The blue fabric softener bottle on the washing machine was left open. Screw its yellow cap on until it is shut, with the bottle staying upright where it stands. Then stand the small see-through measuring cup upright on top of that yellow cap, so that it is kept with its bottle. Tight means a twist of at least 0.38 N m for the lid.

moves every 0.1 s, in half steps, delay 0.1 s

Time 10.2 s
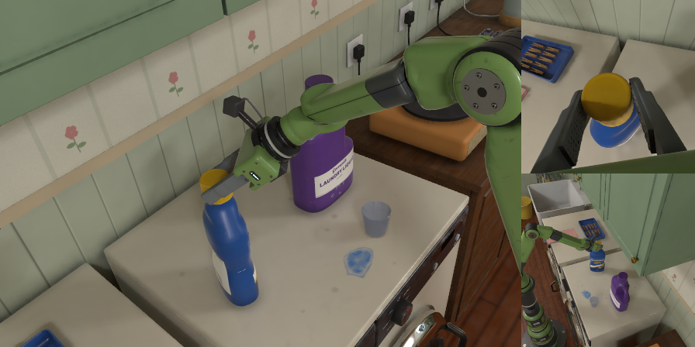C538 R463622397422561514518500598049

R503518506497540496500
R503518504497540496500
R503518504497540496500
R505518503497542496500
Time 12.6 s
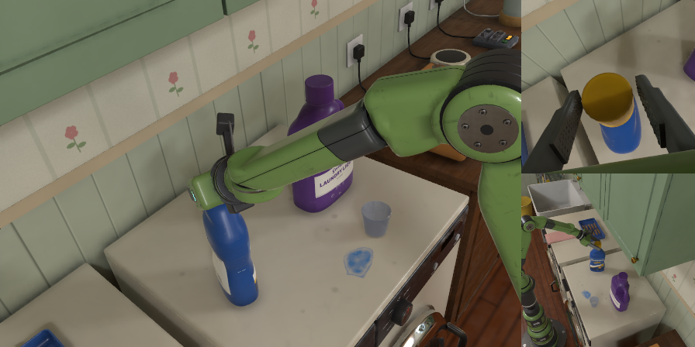C538 R465623400459561568586500552063

R495498495500462500500
R495500495500462500500
R497500494500462500500
R497500496498462500500
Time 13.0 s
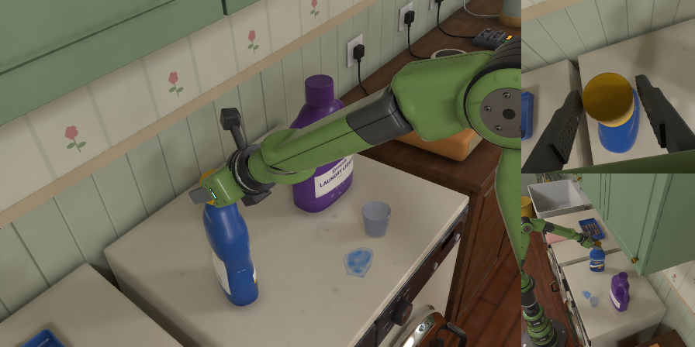C538 R464623399442561555569500573063

R497500496500460500500
R497500494500460500500
R497500494500462500500
R497500494500462500500
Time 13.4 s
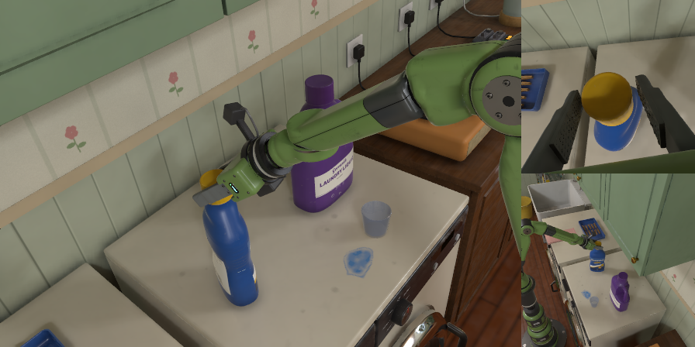C538 R464623398430561536546500589063

R497500494500462500500
R497500494498462502500
R497500494498462500500
R499500494500462500500
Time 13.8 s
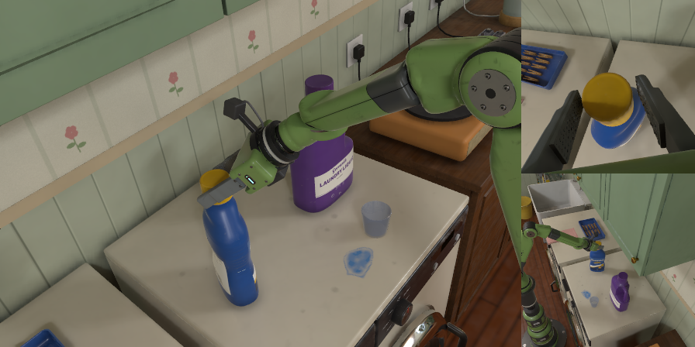C538 R463623397422561515520500598063

R499500494500462500500
R501500494500462500500
R501500494500462500500
R501500494500462502500
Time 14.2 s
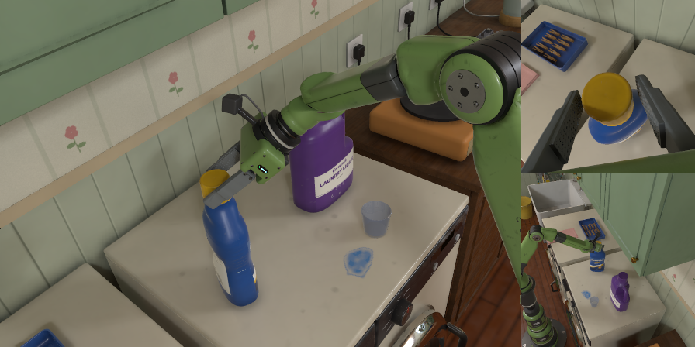C538 R463623396421561494492500600063

R499500496500462500500
R501500496500462500500
R501500494500462500500
R501500494498462500500
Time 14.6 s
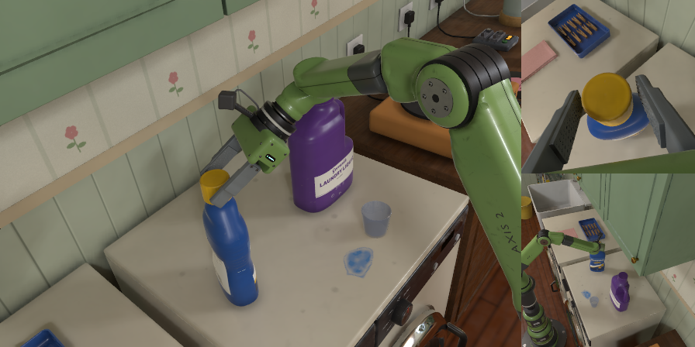C538 R464623395426561473465500594063

R501500494498462500500
R503500495500462500500
R503502495500466500500
R502502498500480500500
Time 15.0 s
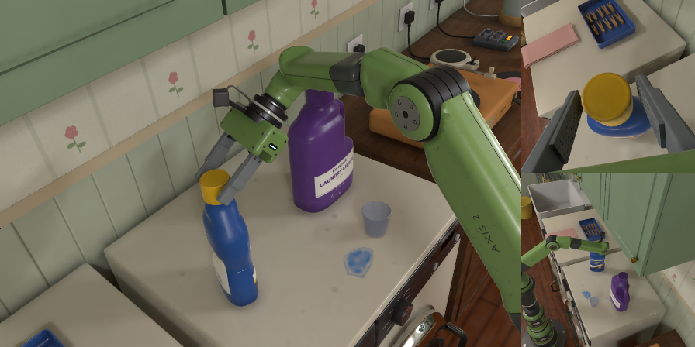C538 R464622394436561454441500581063

hold
R500498498500498502500
hold
hold
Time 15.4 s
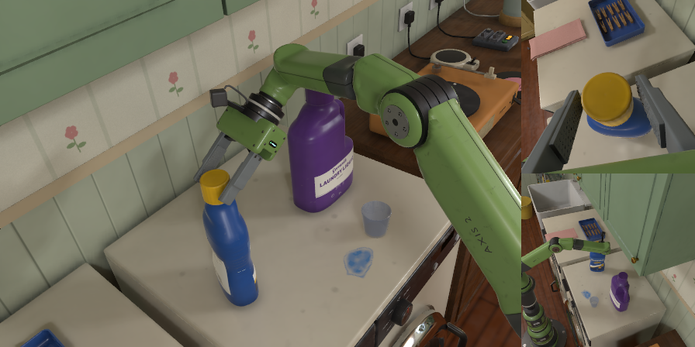C538 R464623393439561450436500577063

R500500502500500500471
hold
hold
hold
hold
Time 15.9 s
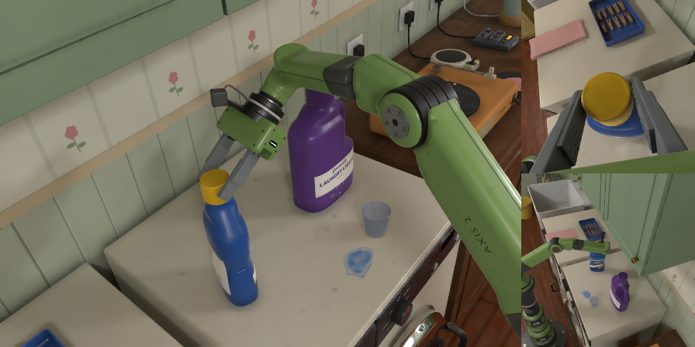C538 R464623393439561450436499577049

hold
R500504500500508498500
R498510502500520498500
R498514502500532498500
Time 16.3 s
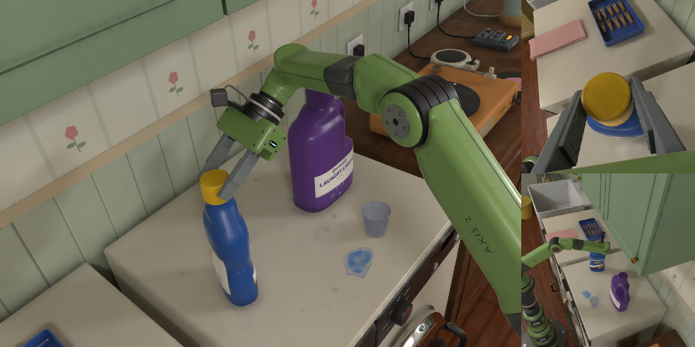C538 R464623393438561451438499578048

R499514504500536498500
R499516504499538496500
R499516504499538496500
R499516504500540498500
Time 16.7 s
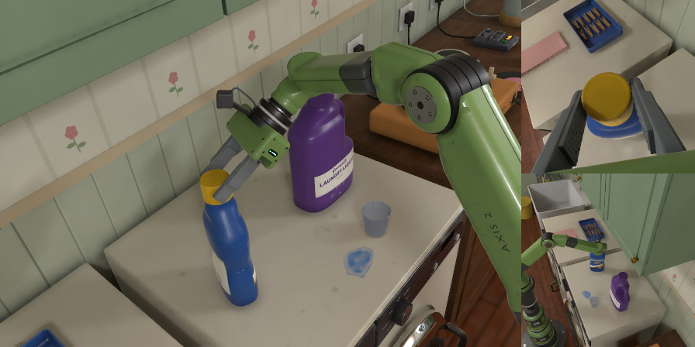C538 R464623394428561467458499591048

R499516504499540496500
R499516504499538496500
R501516504500538498500
R501516504498540498500
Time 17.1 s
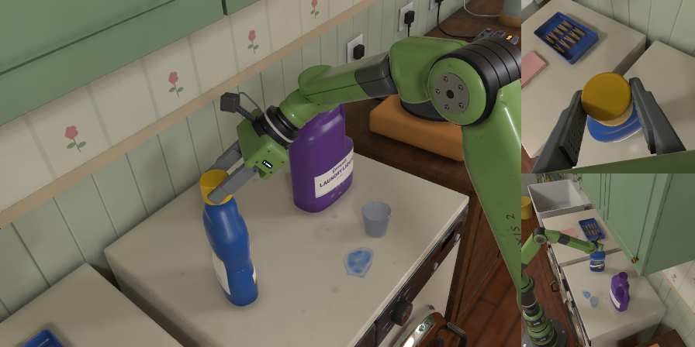C538 R463623396422561489485499599048

R501516504497540496500
R501516504497538496500
R501516504498538498500
R503516504497538496500
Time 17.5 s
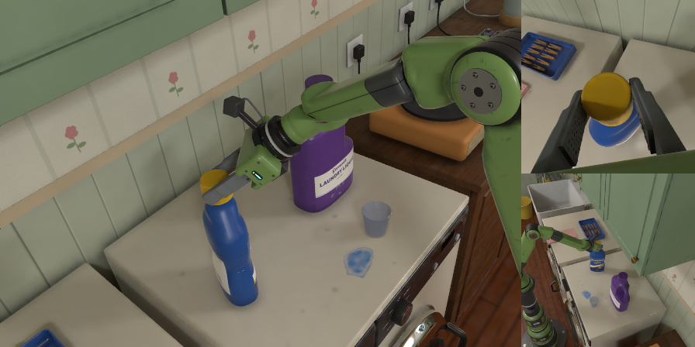C538 R463623397421561508510499599048

R503516504497540496500
R503516504497540496500
R503516504497540496500
R505516503497538496500
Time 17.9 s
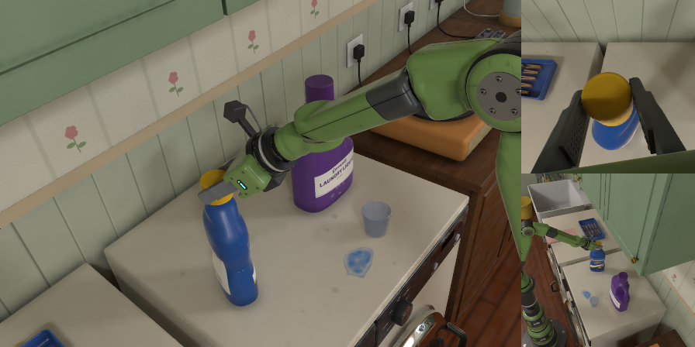C538 R464623398428561532540499592048

R505516503498538498500
R505516503498540498500
R505516503498540498500
R507516503498540498500
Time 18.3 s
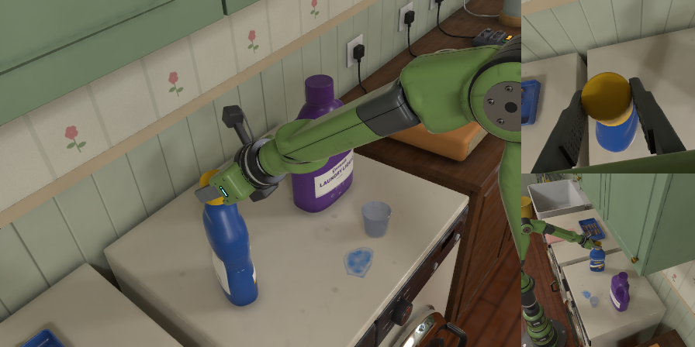C538 R464623399439561551564500577048

R505516503498540498500
R505516503498540498500
R507516503498540498500
R506516501498538498500
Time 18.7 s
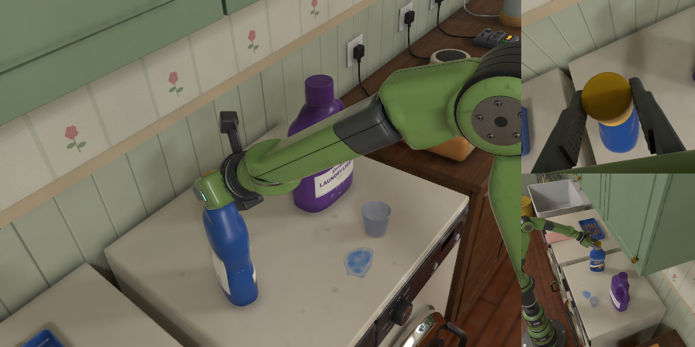C538 R465623400453561564581500559048

R504516501498536498500
R504512501498528500500
R502506500498514500500
R500504500500504500515
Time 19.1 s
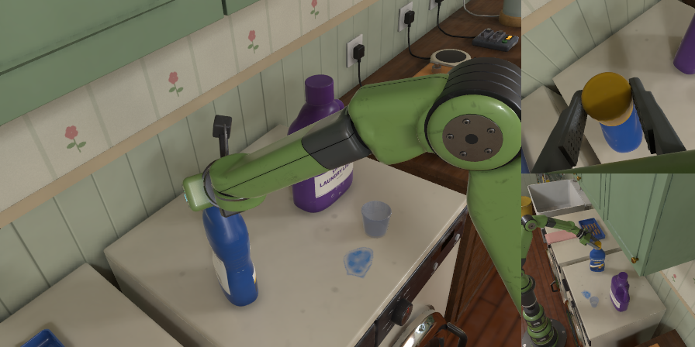C538 R466623400472561574594500535048

R500502500
hold
hold
hold
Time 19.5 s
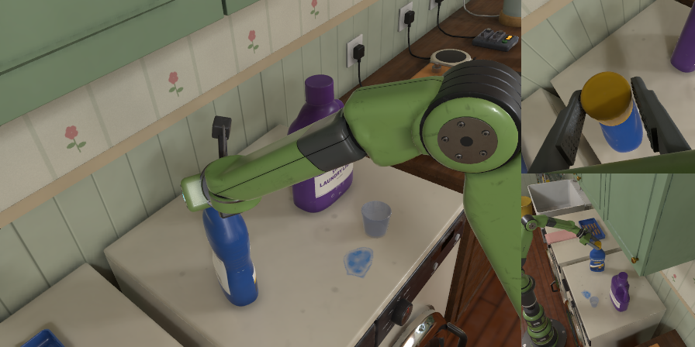C538 R466623400474561575594500533052

hold
R498500500500492500500
R496500499500478500500
R496498499500468500500
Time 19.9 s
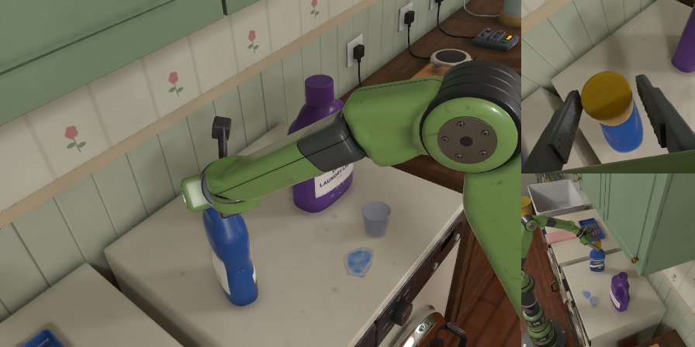C538 R466623400472561574594500535063

R495498497498464500500
R495498497498462500500
R495500497500462500500
R495500497500462500500
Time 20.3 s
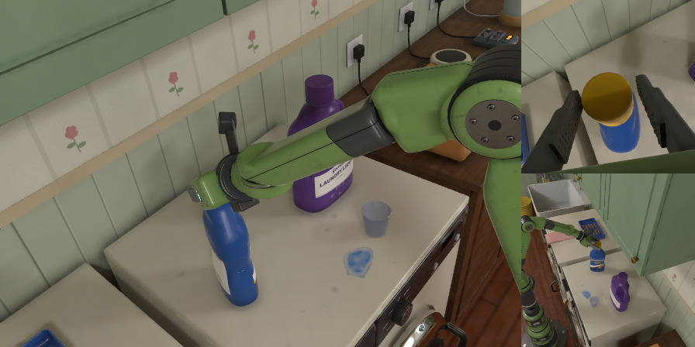C538 R465623400455561565582500557063

R497500494500462500500
R497500494500460500500
R497500494500462500500
R497500496500462500500
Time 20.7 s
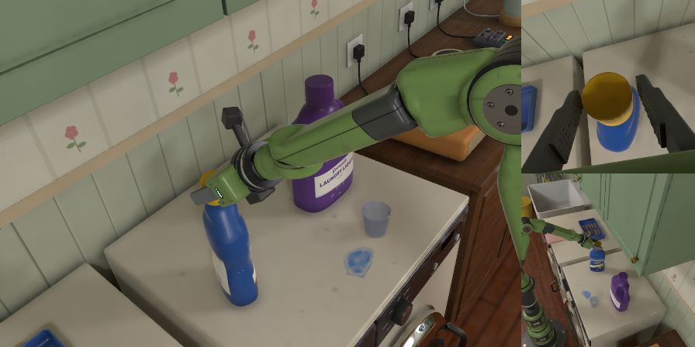C538 R464623399439561550563500578063

R495500495498462500500
R497500494498462500500
R497500494500462502500
R497500494500462502500
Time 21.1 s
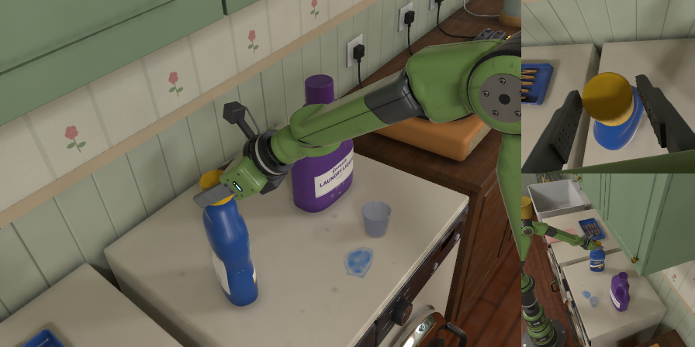C538 R464623398427561531540500592063

R497500494500462500500
R499500494500462500500
R499500494500462500500
R499500494500462500500
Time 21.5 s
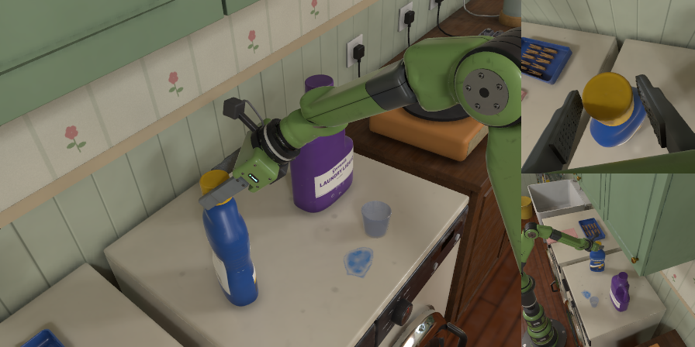C538 R463623396421561511513500599063

R501500494500460500500
R501500496500460500500
R501500494500462500500
R501500494498462500500
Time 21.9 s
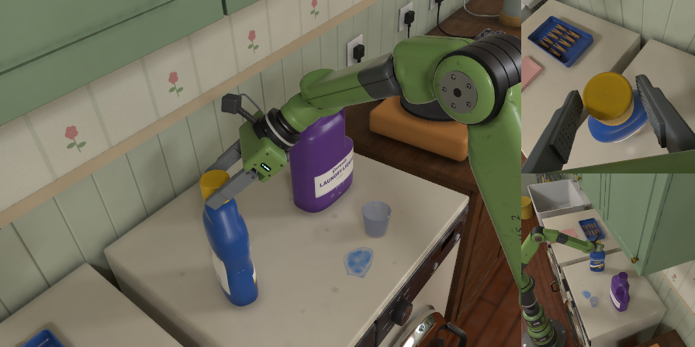C538 R463623395422561488485500599063

R501500494498462500500
R501500496500462500500
R501500496500462502500
R503502495500470500500
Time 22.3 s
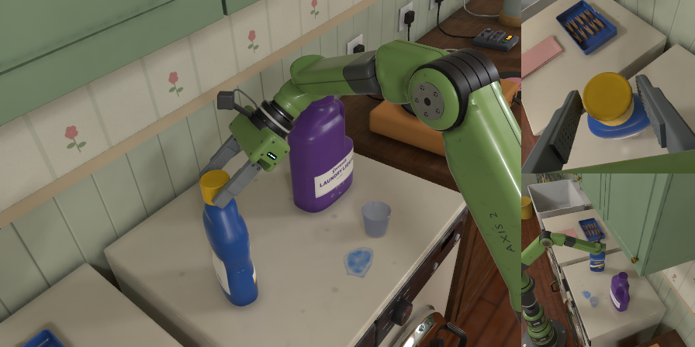C538 R464623394428561467459500591063

hold
R500500498500496500500
hold
hold
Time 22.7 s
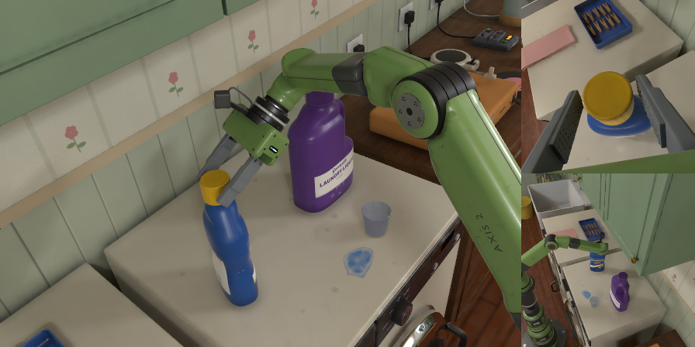C538 R464623394433561458447500585063

R500498498500486500500
R502498498500474500500
R502500498500480500500
R502502500
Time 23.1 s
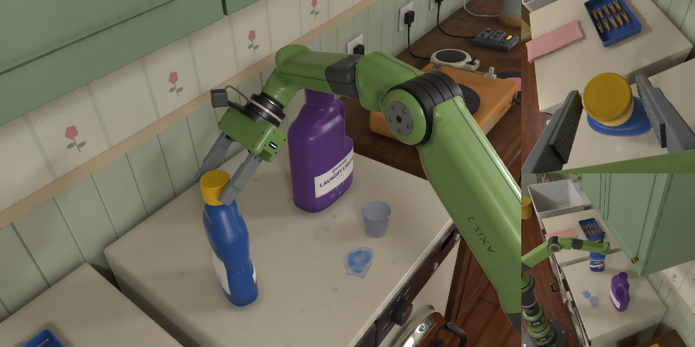C538 R464623393437561452439500579063

hold
hold
R500500500
R500500500500498500471
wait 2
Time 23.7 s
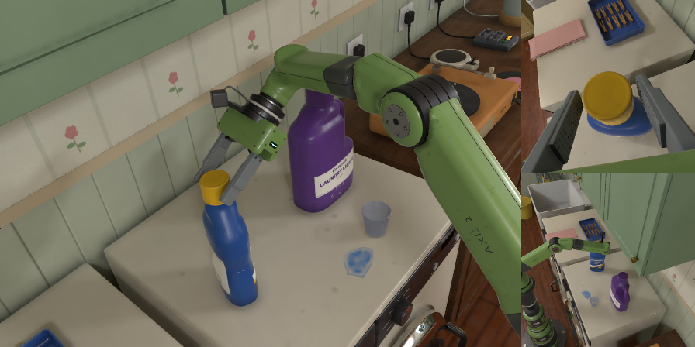C538 R464623393439561450436500577063

hold
hold
hold
R500504500500508500500
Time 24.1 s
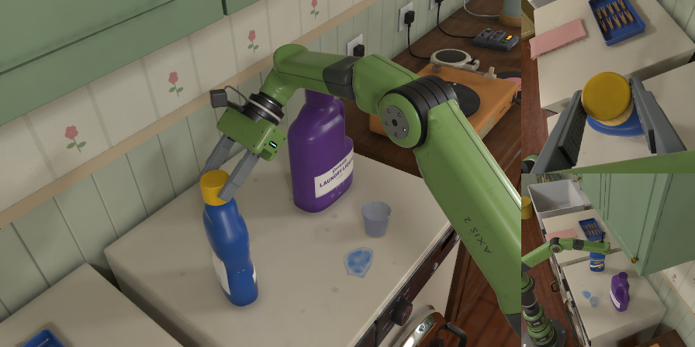C538 R464623393439561450436500577049

R498510502500520500500
R496514503502528498500
R496514503502532498500
R499514504500536498500
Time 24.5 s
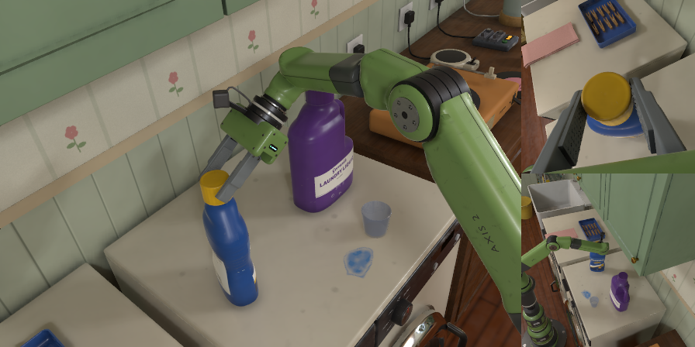C538 R464623394434561457446500584048

R499514504500536498500
R499514504502536498500
R499514504502536498500
R499516504500536498500
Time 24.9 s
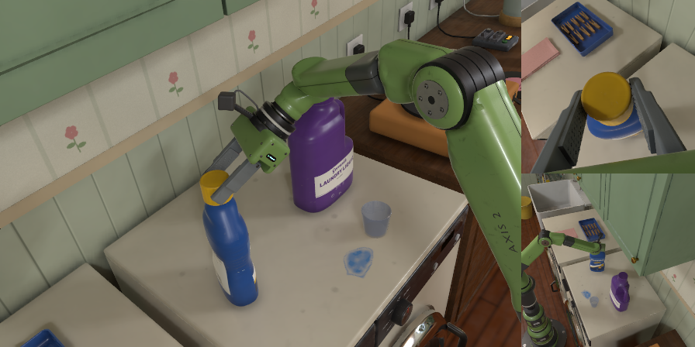C538 R464623395426561473466500594048

R499518504500536498500
R499520504501536496500
R499520504499536496500
R501528504499538496500
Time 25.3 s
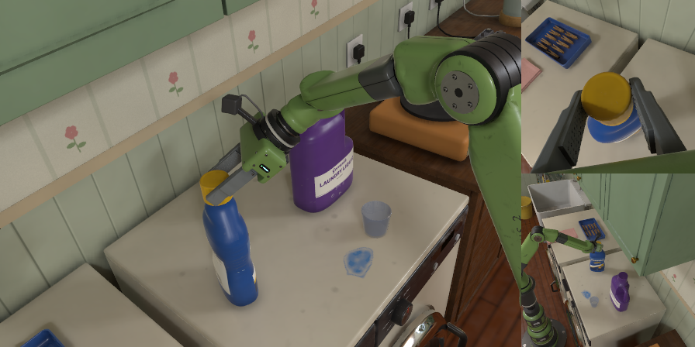C538 R463623396421561495494500600048

R503542504499540492500
R505550503499540490500
R500500500500494500500
R498500500500492500500
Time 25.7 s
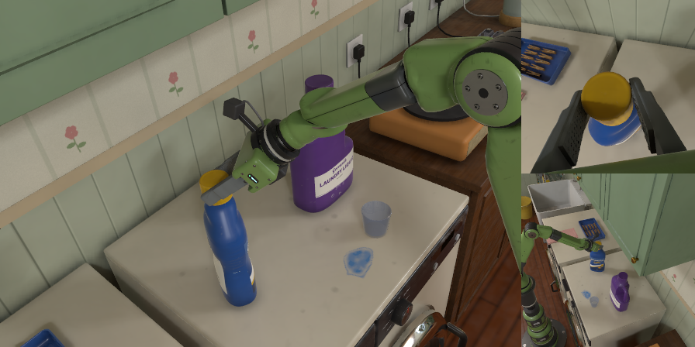C538 R463623397422561516520500598048

R498500502
hold
hold
R498500500500500500520
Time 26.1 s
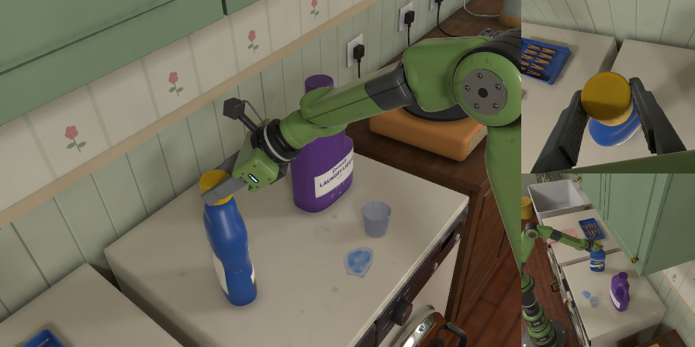C538 R463623397422561514517500599048

hold
hold
R500500500
hold
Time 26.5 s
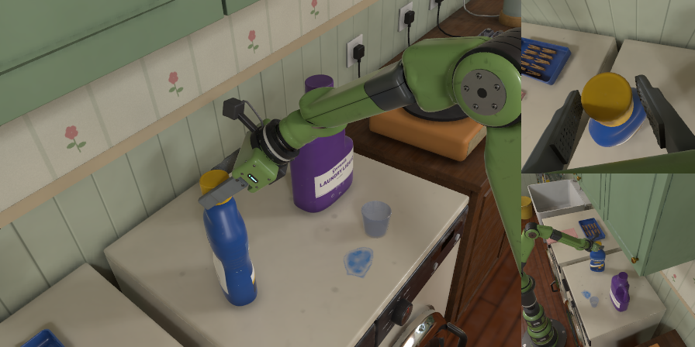C538 R463623397422561514517500599068

hold
hold
hold
R500500500500500500466
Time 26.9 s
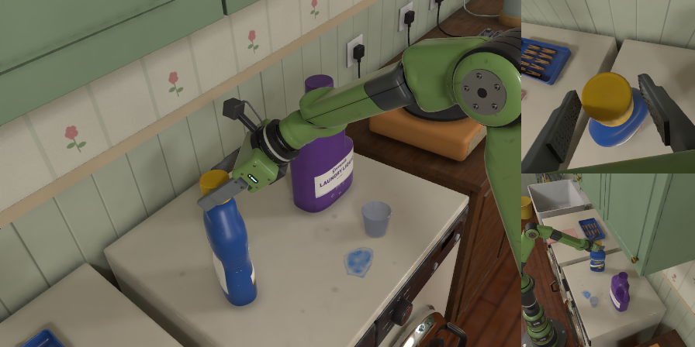C538 R463623397422561514517500599069

hold
hold
hold
hold
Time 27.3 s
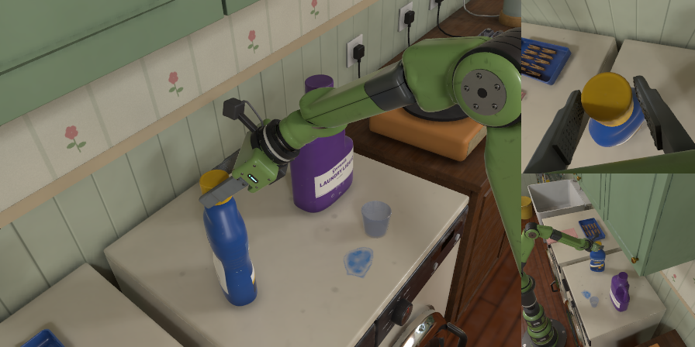C538 R463623397422561514517500599051

hold
R500504500500500498500
R502514500499504496500
R504522499497508496500
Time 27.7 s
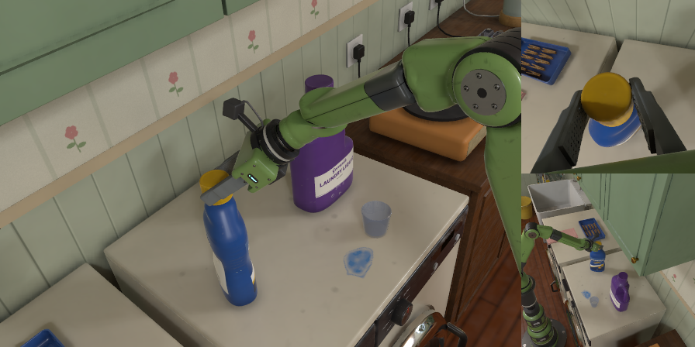C538 R463623397422561514517500599048

R504530499497512494500
R504534499497516492500
R504534499497520492500
R504534499497522492500
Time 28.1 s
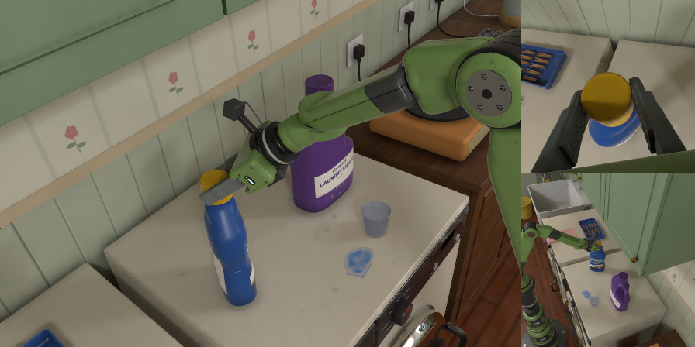C538 R463623398423561519524500597048

R504534499497520492500
R502526500497518494500
R502510500498514498500
R502502500498508498520
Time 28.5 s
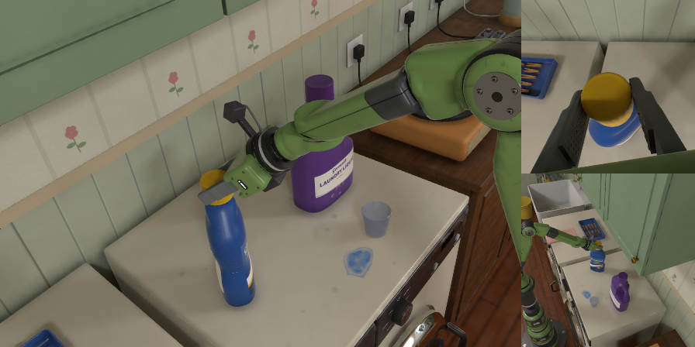C538 R463623398426561529537500593048

R500500500
R500500498500502500500
hold
hold
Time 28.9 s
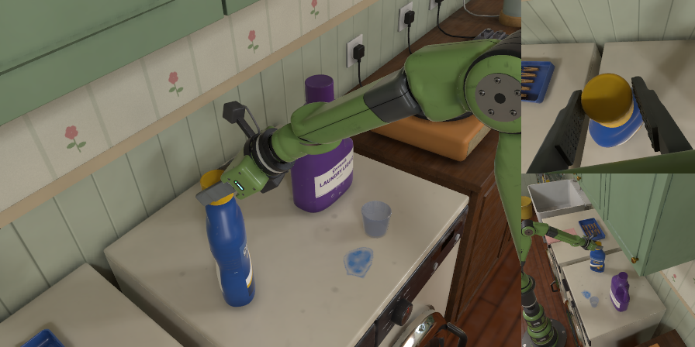C538 R463623398428561532540500592059

hold
hold
hold
R512490496
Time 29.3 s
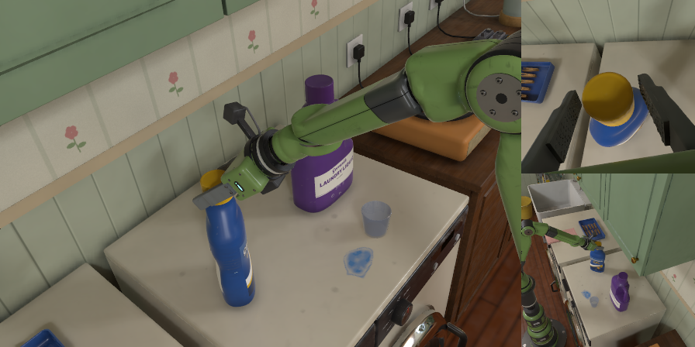C538 R464623398428561532541500591068

R525476490
R538464484
R548462483
R572482494500506500500
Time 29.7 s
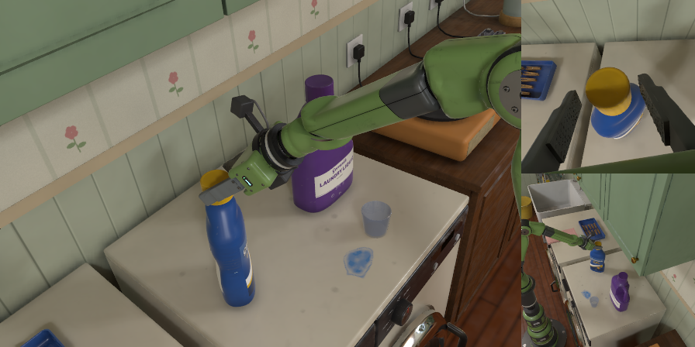C538 R467620397428561532540500591068

R592510509500514500536
R601532526500518498500
R601542540500518498500
R598548548500518500500
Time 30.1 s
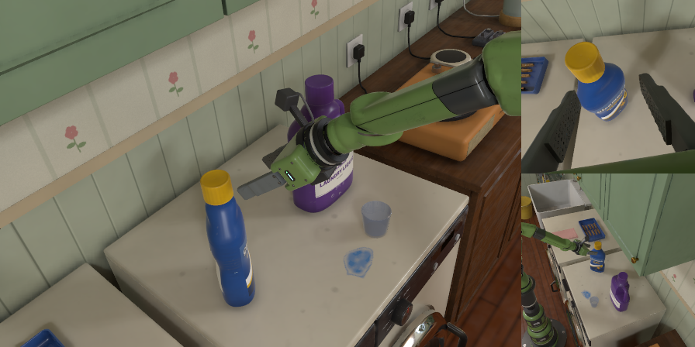C538 R483618396430561537546500589071

R595552553500518500500
R593556555500516498500
R591556555500516498500
R587556554500516500500
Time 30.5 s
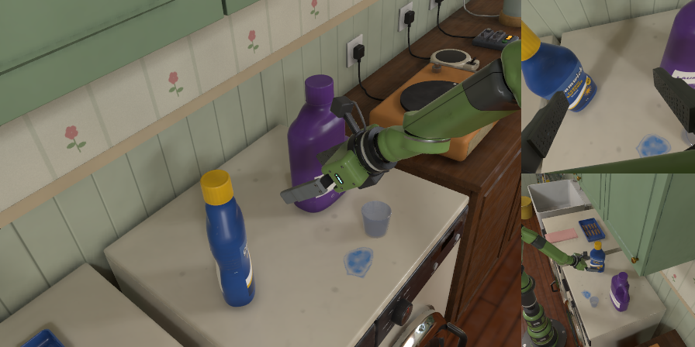C538 R505630408435561546558500582104

R585558554500516500500
R585564556500518498500
R583566555500520498500
R574566548500520500500
